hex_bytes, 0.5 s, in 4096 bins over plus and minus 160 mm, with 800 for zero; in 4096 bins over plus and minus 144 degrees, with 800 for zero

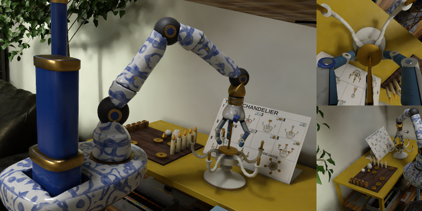R 315 405 1119, -1 100 0, -78 0 62, 77, tips 0 -47 147, 40 23 147, -40 23 147. Base. Camera 582, 2 25 97, 100 -7 0

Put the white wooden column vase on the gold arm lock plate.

7FF8007E98008008005EE8007B77FF83A8258007D081C7FF800800800
